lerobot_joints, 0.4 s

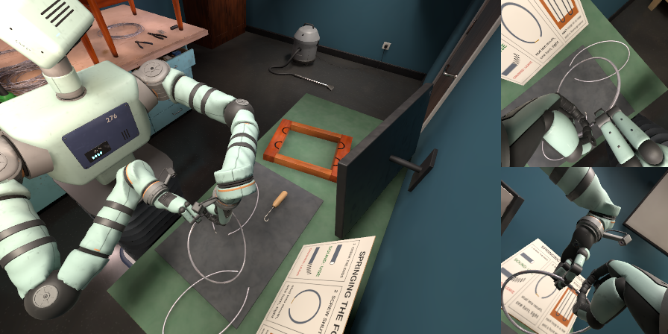R joints 64 30 -69 132 42 -144 143, 447 -20 277, 65 6 -76, 76 -8 65, 0, tips 15 32 90, 17 42 92, 5 38 52. L joints 85 29 -57 75 150 -136 123, 439 15 274, -83 -12 -55, -55 -5 84, 0, tips 15 -32 90, 16 -42 91, 6 -38 52. Torso joints 263. Base. Camera 720 -182 834, -37 54 -76, 82 58 1
{"right_j1.pos": 63.8, "right_j2.pos": 29.5, "right_j3.pos": -69.2, "right_j4.pos": 132.0, "right_j5.pos": 42.2, "right_j6.pos": -144.1, "right_j7.pos": 142.9, "right_grip.pos": 0, "right_thumb_x.pos": 15.4, "right_thumb_y.pos": 32.2, "right_thumb_z.pos": 90.3, "right_index_x.pos": 16.9, "right_index_y.pos": 41.8, "right_index_z.pos": 91.5, "right_middle_x.pos": 5.3, "right_middle_y.pos": 38.4, "right_middle_z.pos": 52.2, "left_j1.pos": 85.1, "left_j2.pos": 28.8, "left_j3.pos": -57.3, "left_j4.pos": 74.7, "left_j5.pos": 150.0, "left_j6.pos": -136.0, "left_j7.pos": 123.1, "left_grip.pos": 0, "left_thumb_x.pos": 15.0, "left_thumb_y.pos": -32.0, "left_thumb_z.pos": 90.2, "left_index_x.pos": 16.0, "left_index_y.pos": -42.2, "left_index_z.pos": 91.3, "left_middle_x.pos": 5.6, "left_middle_y.pos": -37.9, "left_middle_z.pos": 52.2, "t1.pos": 262.5, "forward.pos": 0.0, "left.pos": 0.0, "turn_left.pos": 0.0}

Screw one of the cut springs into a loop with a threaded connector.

{"right_j1.pos": 63.8, "right_j2.pos": 29.3, "right_j3.pos": -69.2, "right_j4.pos": 131.9, "right_j5.pos": 42.2, "right_j6.pos": -144.2, "right_j7.pos": 143.0, "right_grip.pos": 0, "right_thumb_x.pos": 19.4, "right_thumb_y.pos": 52.3, "right_thumb_z.pos": 74.2, "right_index_x.pos": 19.7, "right_index_y.pos": 25.9, "right_index_z.pos": 79.5, "right_middle_x.pos": 5.3, "right_middle_y.pos": 38.5, "right_middle_z.pos": 52.3, "left_j1.pos": 85.2, "left_j2.pos": 28.7, "left_j3.pos": -57.4, "left_j4.pos": 74.7, "left_j5.pos": 150.0, "left_j6.pos": -136.0, "left_j7.pos": 123.1, "left_grip.pos": 0, "left_thumb_x.pos": 19.0, "left_thumb_y.pos": -52.0, "left_thumb_z.pos": 74.2, "left_index_x.pos": 20.1, "left_index_y.pos": -26.1, "left_index_z.pos": 80.3, "left_middle_x.pos": 5.5, "left_middle_y.pos": -38.0, "left_middle_z.pos": 51.9, "t1.pos": 262.5, "forward.pos": 0.1, "left.pos": -0.2, "turn_left.pos": 0.0}
